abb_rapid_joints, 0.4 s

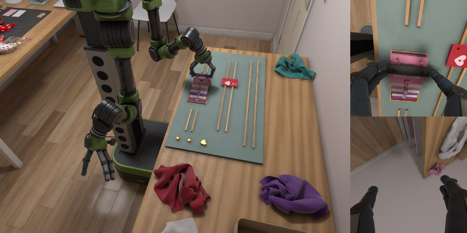R joints 78 5 135 -35 -111 -65, 119 -688 160, 16 -74 -65, 90 -16 41, 126, tips 0 -75 146, 12 74 147, -12 74 147. L joints -35 -3 137 -22 -99 -155, 387 52 78, 0 0 -100, 100 1 0, 85, tips 0 52 145, 12 -51 146, -12 -51 146. Torso joints 584. Base. Camera 540 -1069 985, -19 64 -74, 97 24 -4
T_ROB_R: MoveAbsJ [78.1,5.1,135.2,-35.3,-111.0,-64.8], vmax, fine, tool0;
T_ROB_R: g_MoveTo 126.1;
T_ROB_R: Set_thumb [0.0,-74.8,145.6];
T_ROB_R: Set_index [11.5,73.6,146.7];
T_ROB_R: Set_middle [-11.5,73.6,146.7];
T_ROB_L: MoveAbsJ [-35.4,-3.0,137.3,-22.4,-99.4,-154.8], vmax, fine, tool0;
T_ROB_L: g_MoveTo 85.5;
T_ROB_L: Set_thumb [0.0,51.5,145.5];
T_ROB_L: Set_index [11.5,-51.0,146.3];
T_ROB_L: Set_middle [-11.5,-51.0,146.4];
Set_torso [583.9];
Set_base [0.0,0.0,0.0];

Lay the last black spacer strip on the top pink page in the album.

T_ROB_L: MoveAbsJ [-33.5,-4.7,138.0,-21.2,-97.9,-155.7], vmax, fine, tool0;
T_ROB_L: g_MoveTo 71.0;
T_ROB_L: Set_thumb [0.0,43.3,145.3];
T_ROB_L: Set_index [11.5,-43.8,146.9];
T_ROB_L: Set_middle [-11.5,-42.9,146.6];
Set_base [0.0,0.1,0.0];
